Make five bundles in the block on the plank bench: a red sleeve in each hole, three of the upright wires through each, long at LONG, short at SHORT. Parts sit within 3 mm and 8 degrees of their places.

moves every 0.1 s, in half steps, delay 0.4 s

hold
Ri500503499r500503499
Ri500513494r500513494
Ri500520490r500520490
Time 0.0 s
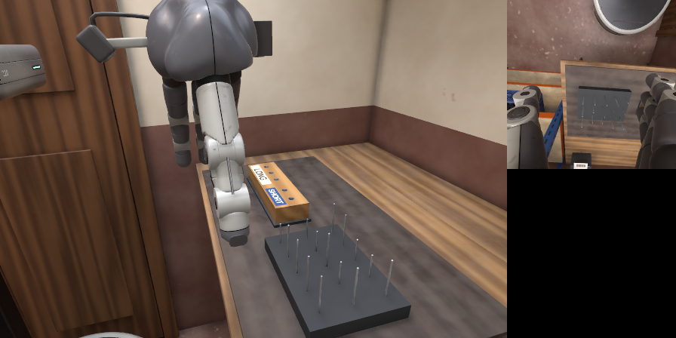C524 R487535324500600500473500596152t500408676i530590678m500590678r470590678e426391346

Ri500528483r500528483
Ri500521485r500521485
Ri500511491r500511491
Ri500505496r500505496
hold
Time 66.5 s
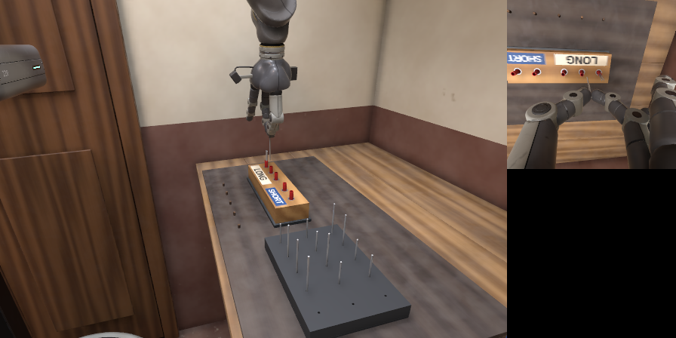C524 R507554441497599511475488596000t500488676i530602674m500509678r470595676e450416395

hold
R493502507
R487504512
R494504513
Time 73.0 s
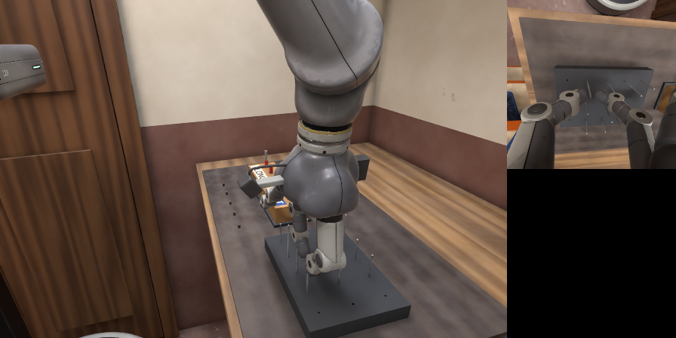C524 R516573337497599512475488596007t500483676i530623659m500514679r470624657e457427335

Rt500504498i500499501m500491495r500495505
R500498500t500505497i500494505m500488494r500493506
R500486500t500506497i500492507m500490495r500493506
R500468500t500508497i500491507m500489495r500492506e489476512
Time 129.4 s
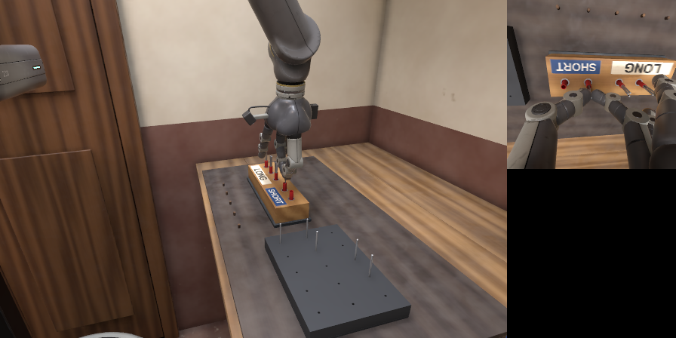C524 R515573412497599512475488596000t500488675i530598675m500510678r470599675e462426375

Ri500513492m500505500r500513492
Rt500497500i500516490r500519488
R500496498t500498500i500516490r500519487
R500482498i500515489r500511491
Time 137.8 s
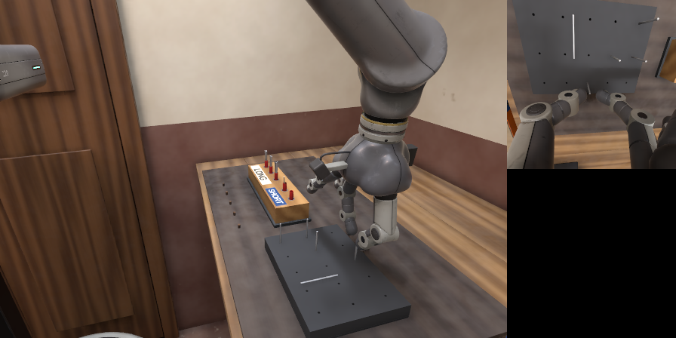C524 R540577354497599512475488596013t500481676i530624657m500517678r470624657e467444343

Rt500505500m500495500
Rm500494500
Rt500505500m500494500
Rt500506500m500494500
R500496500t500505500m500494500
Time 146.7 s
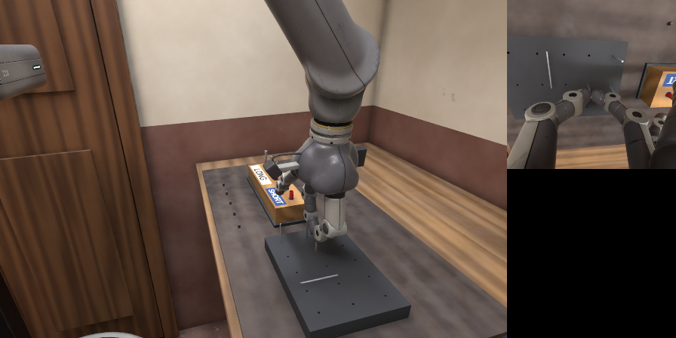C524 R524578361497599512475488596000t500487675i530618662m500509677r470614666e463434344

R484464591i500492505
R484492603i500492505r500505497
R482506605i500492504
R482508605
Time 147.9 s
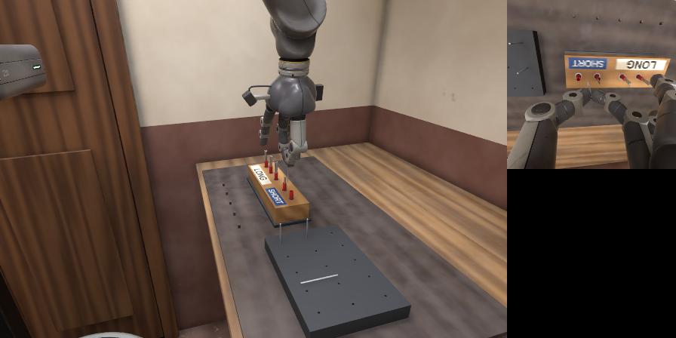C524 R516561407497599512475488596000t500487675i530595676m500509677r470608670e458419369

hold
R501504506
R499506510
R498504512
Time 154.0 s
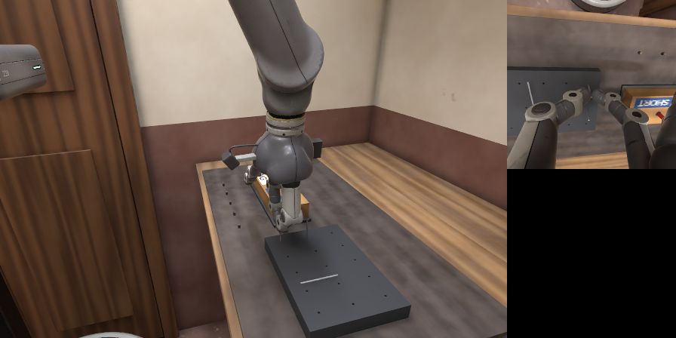C524 R509576368497599512475488596000t500487676i530623659m500509678r470622659e459424346

R528486589i500492505r500492505
R528500587i500497502r500492505
R527504579i500499501r500492505
R518508558i500498501r500492504
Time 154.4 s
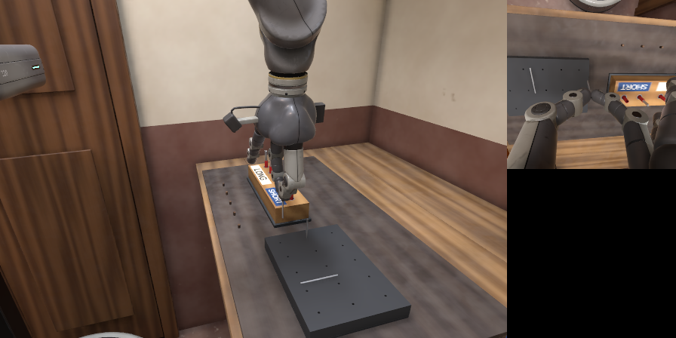C524 R511562374498599512475488596000t500487675i530613667m500509678r470612667e454415350

R511512535500500500500i500499500
R506508513
Rt500506498i500506496r500497501
hold
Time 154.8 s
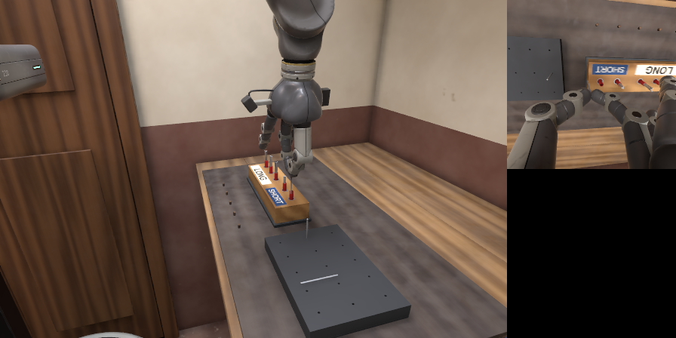C524 R517560393497599512475488596000t500488675i530608671m500509678r470603673e457418361

hold
R499502506
R500504512
R498502512
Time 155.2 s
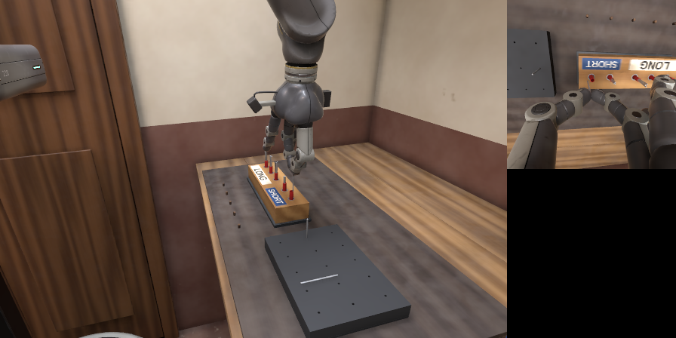C524 R518562398497599512476488596000t500488675i530601675m500509678r470597675e459420364

R497502510
R499502506
R498504502
R500508500
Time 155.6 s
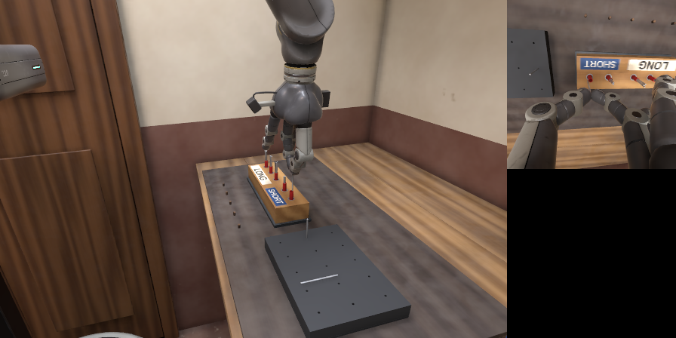C524 R518563399497599512475488596000t500488675i530603673m500509678r470595676e459421365

R500512500
hold
hold
hold
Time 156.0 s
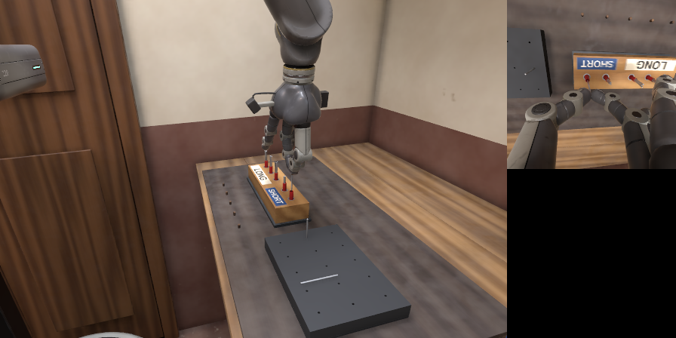C524 R518563401497599512475488596000t500488675i530603673m500509678r470595676e459421366

R500510500
R500524502
R500534502
R500538502t500505498i500504498m500493497
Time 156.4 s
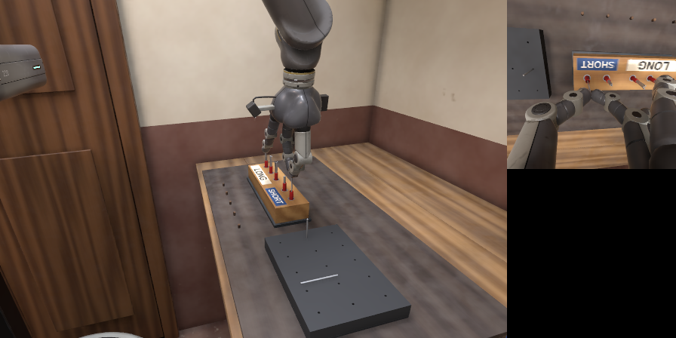C524 R518565401497599512475488596000t500488675i530603673m500509678r470595676e460422366

R500534500t500502499i500501499m500497499
R502526498t500499500i500499500m500501500
R500514498t500498500i500499501m500502500
Rt500496500m500503500
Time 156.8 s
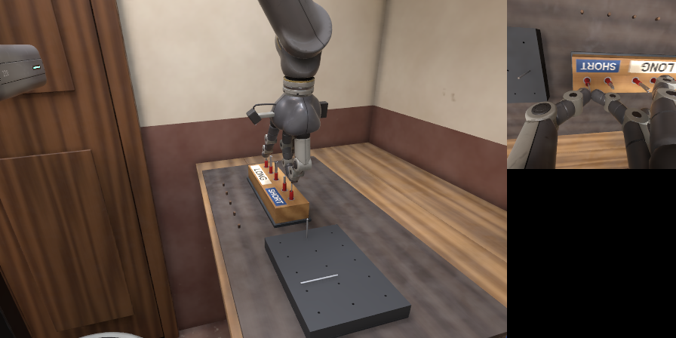C524 R518568401497599512475488596000t500488675i530603673m500509678r470595676e462425366

Rt500495500m500504500
Rt500495500i500510493m500506500r500514493
Rt500497500i500511493r500520489
R500498500i500510493r500520488
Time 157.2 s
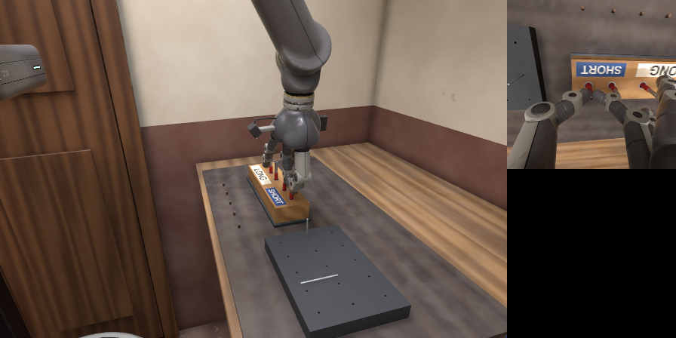C524 R518575401497599512475488596001t500486676i530603673m500511678r470595676e464429367

R500486500i500509493r500515489
R502472498r500511492
R503460475r500507494
R505460447i500505496
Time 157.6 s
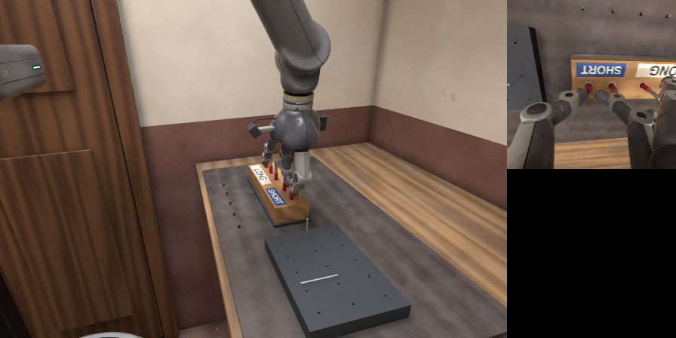C524 R518575401497599512475488596011t500481676i530611668m500516678r470607670e464429367

R510480424i500505496r500501499
R510508412i500505496r500504496
R512524412i500505496
R511528418
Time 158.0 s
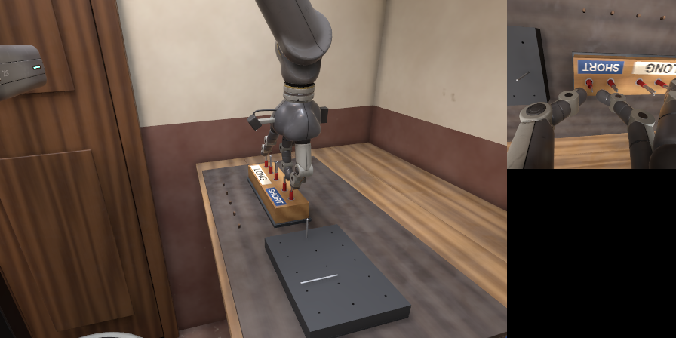C524 R518570399497599512475488596013t500481676i530617663m500517678r470623658e462425365

R506526439r500503497
R503520463i500502498
R500512486
hold
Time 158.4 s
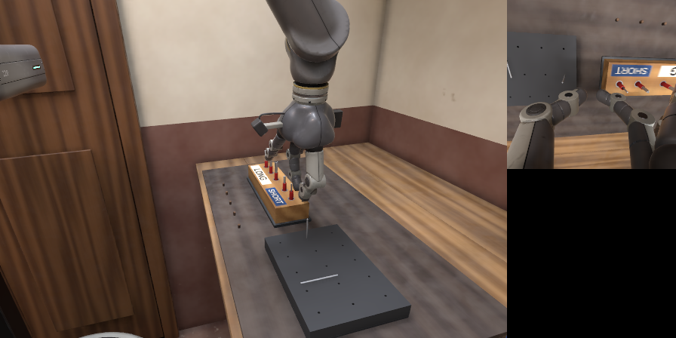C524 R521569381497599512475488596013t500481676i530623659m500517678r470622660e461426354

Rr500503497
hold
R500502500
R500510500r500503497
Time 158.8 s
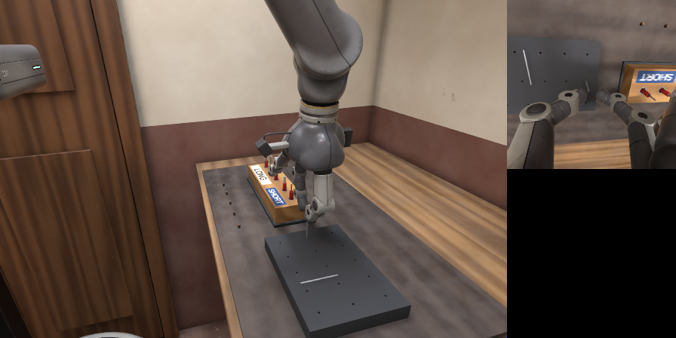C524 R522574371497599512475487596013t500481676i530623659m500517678r470621660e462429348

R502518500
R502524498r500503497
R500524498r500503497
R500514500r500503497
Rr500503497
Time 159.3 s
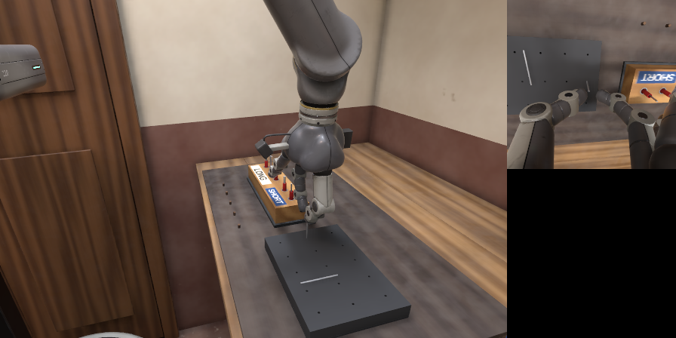C524 R522574371497599512475488596013t500481676i530623659m500517678r470620661e462430348

Rr500503497
Rt500503500i500502498m500496500r500508493
Rt500504500m500495500
Rt500504500m500495500
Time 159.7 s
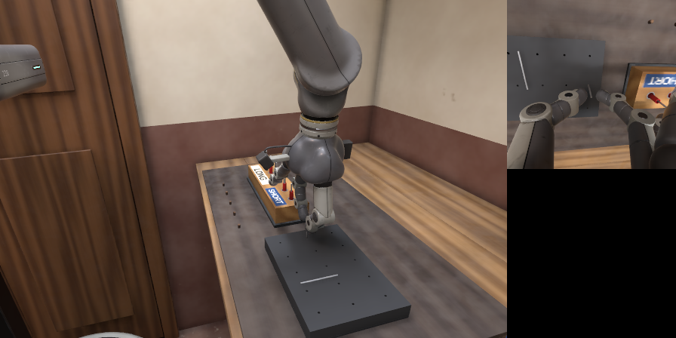C524 R522579371497599512475488596013t500481676i530623659m500517678r470618663e464433348

Rt500504500m500495500
Rt500504500m500495500
Rt500504500m500495500
R500498500t500499500m500499499
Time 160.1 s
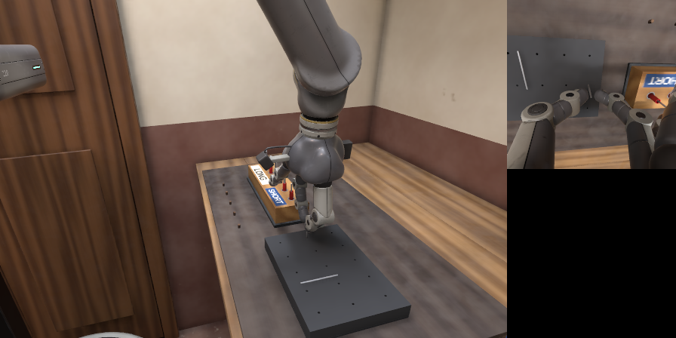C524 R522579371497599512475488596007t500484676i530622659m500514678r470620661e464433348

R500488500t500502499i500502498m500495497r500502498
R500474500t500505497i500498501m500490495r500498501
R498454500t500507497i500494505m500490496r500494505e485466508
R499438504i500492506r500492506
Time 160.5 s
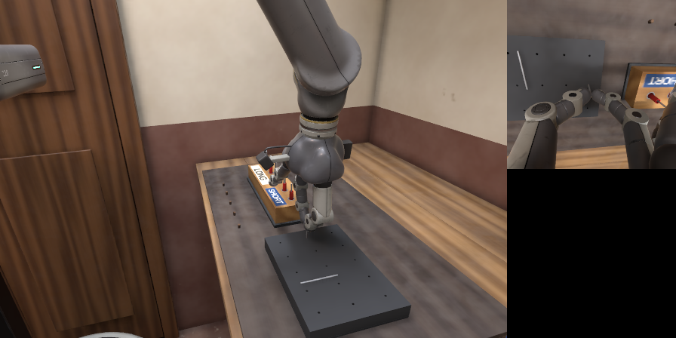C524 R522579371497599512475488596000t500487676i530622660m500510679r470622660e464433348

R499428520i500494504r500494504
R495428539i500496503r500496503
R492448564i500499500r500499500
R489478582
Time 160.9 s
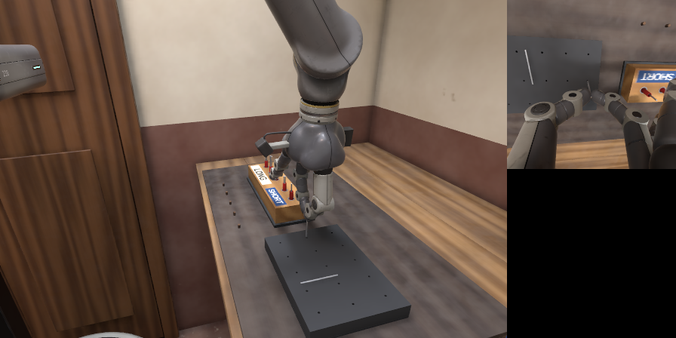C524 R522572371497599512475488596000t500487675i530615665m500509677r470615665e462429349

R489500586
R492512578i500494503r500495503
R493516555i500492505r500492505
R495516535i500492505
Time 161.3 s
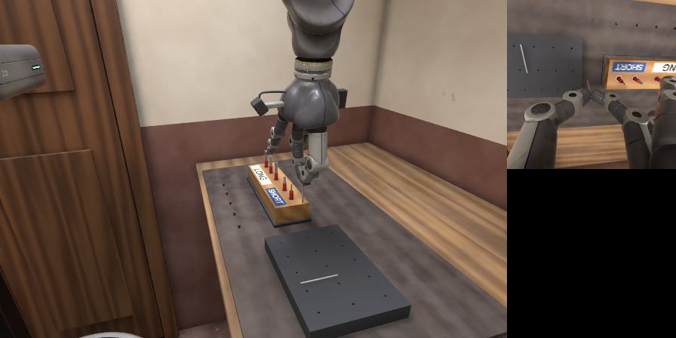C524 R520559382497599512475488596000t500487675i530607671m500509678r470607671e457419354

R498510516
hold
hold
hold
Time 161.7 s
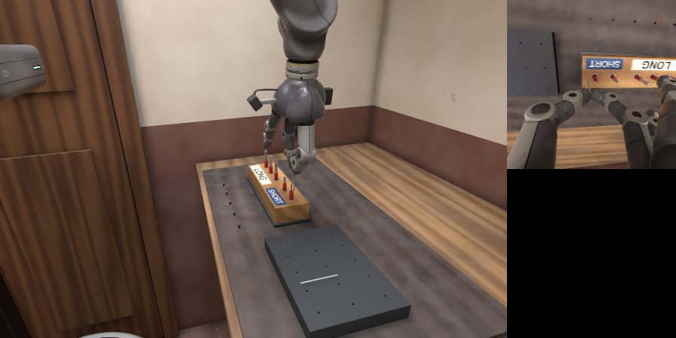C524 R518561397497599511475488596000t500487675i530602673m500509678r470602673e458419363

R499502504
R497504510
R496504513
R497502510
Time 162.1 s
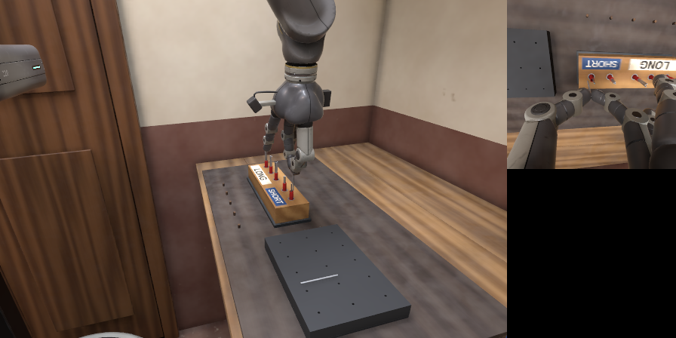C524 R518562398497599512475488596000t500487675i530599675m500509678r470600675e459420364

R499502506
R498504502
R500508500
R500510500
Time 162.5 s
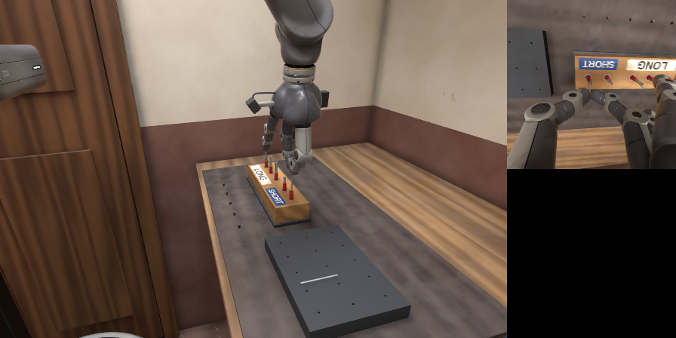C524 R518563400497599512475488596000t500487675i530599675m500509678r470600675e459421365

R500506500
R500502500
hold
hold
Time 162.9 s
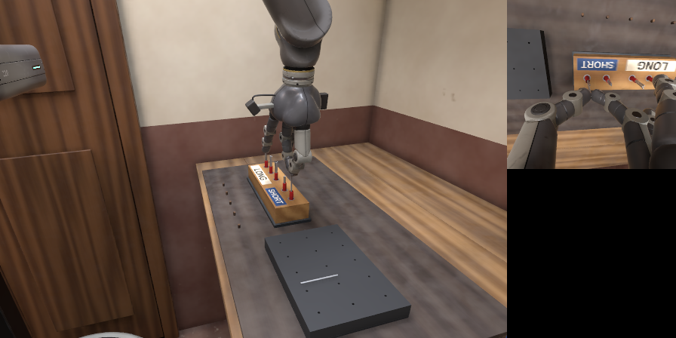C524 R518564401497599512475488596000t500487675i530599675m500509678r470600675e460421366

R498514500
R496528503t500504498m500494497
R498532502t500501499m500498499
R500528500t500499500m500501500
R498518498t500498500m500502500
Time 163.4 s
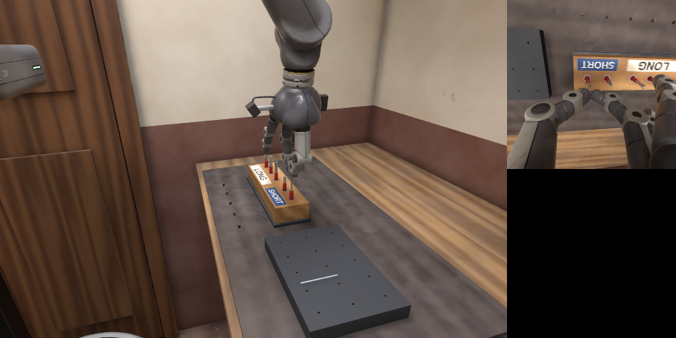C524 R518565401497599512475488596000t500487675i530599675m500509678r470600675e460422366

Rt500497500m500503500
Rt500496500m500504500
Rt500495500i500512492m500506500r500512493
Rt500497500i500519488r500518488
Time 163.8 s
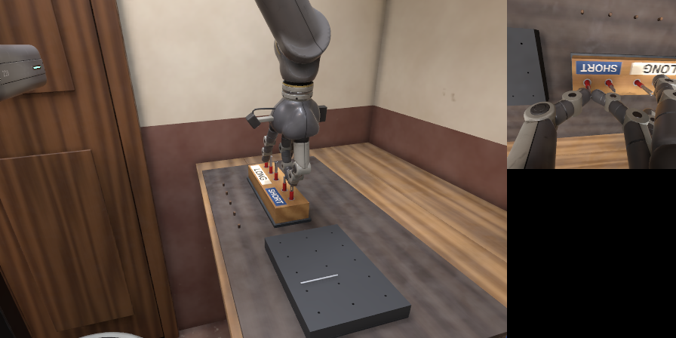C524 R517570401497599512475488596000t500487675i530599675m500509678r470600675e462426367

Ri500519487r500516489
Ri500513490r500510492
hold
R500498500i500505496
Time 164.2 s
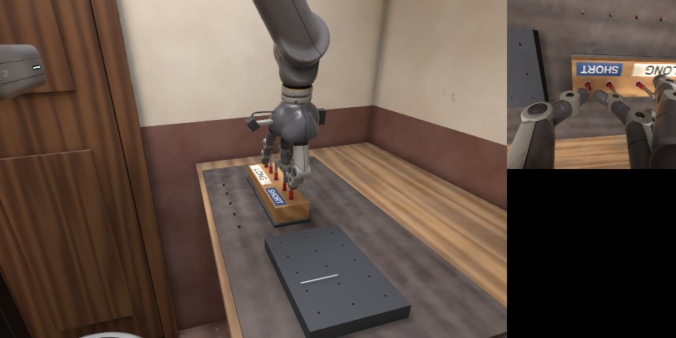C524 R517572401497599512475488596008t500483675i530601674m500514678r470603673e463427367

R500488500i500503497r500505496
R500474500i500505496
R500454500i500505496r500505496
R500444500i500505496r500505495
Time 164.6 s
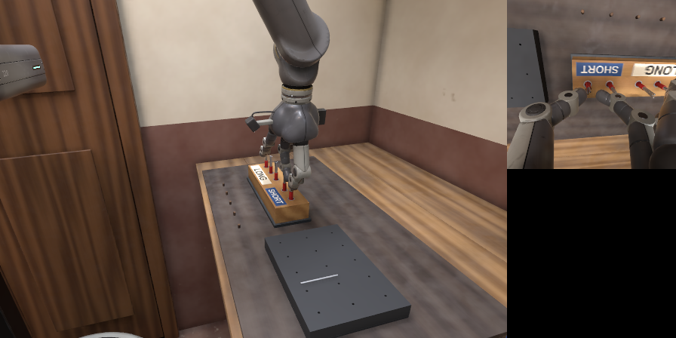C524 R517572401497599512475488596012t500481675i530618663m500517678r470616664e463427367

R500452500i500504496
R500468500r500504496
R500484500i500502498r500503497
Rr500503497
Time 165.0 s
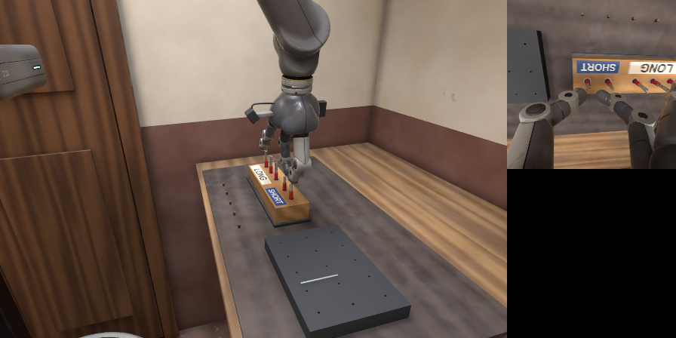C524 R517566401497599512475488596012t500481675i530620661m500517678r470621661e460422366

R500500500i500503497
Ri500504496r500503497
Rt500499501r500505496
Rt500489505m500511504
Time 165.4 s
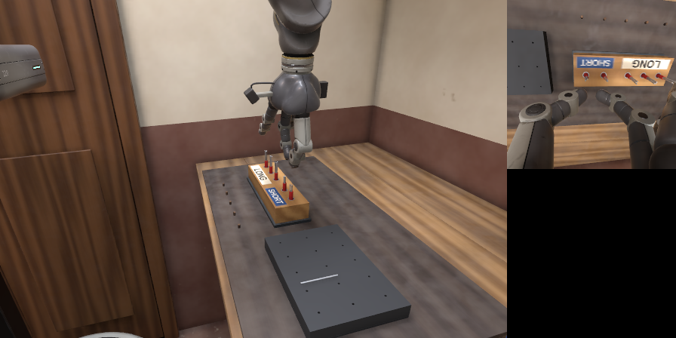C524 R517558401497599512475488596012t500481675i530621660m500517678r470620661e457418365

Rt500469508m500534507
Rt500442504m500556504r500504496
Rt500441498m500556497
Rt500453492m500542493r500503497
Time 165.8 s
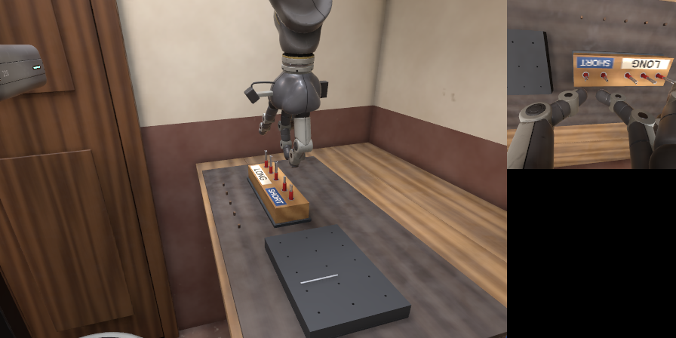C524 R517558401497599512475488596013t500481675i530621660m500517678r470619662e457418365

Rt500475493r500505496
Rt500488495
Rr500503498
Rt500501499i500504496m500497500
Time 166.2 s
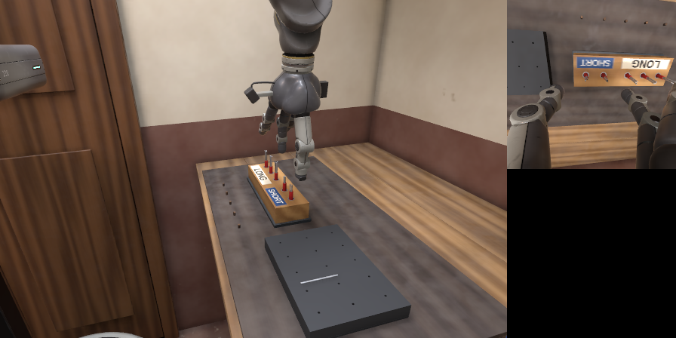C524 R517558401497599512475488596093t500443684i530621660m500560685r470622659e457418365

R499500494t500511500m500488500
R500502488498500500500t500511500
R499502478t500510499i500504496m500490499
R498502470498500498500t500507499m500490499
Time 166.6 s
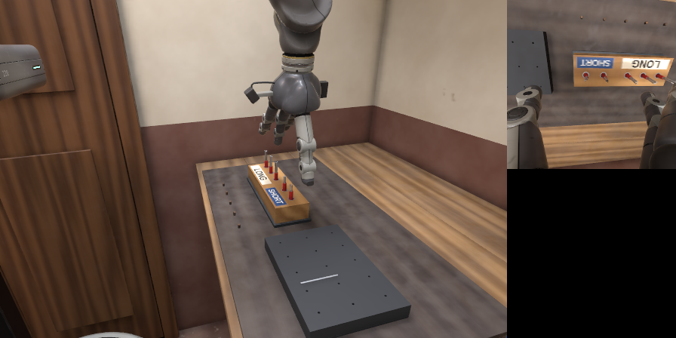C524 R517558401497599512475488596152t500409676i530621660m500590678r470626656e457418365

R499502460498500498500t500507499m500489499
R500504454496500501500t500506500m500489500
R499504448t500507500m500488500
R499504446498500498500t500507500m500487500
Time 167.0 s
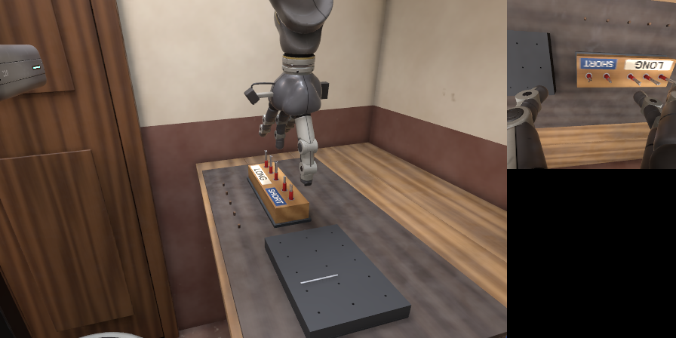C524 R517559398497599511475489596134t500420676i530620661m500577679r470624658e457418365

R498504444496500499500t500508500m500488500
R498504444496500499500t500509500m500488500
R499504446496500499500t500509500m500488495
R498504444t500509500m500488491
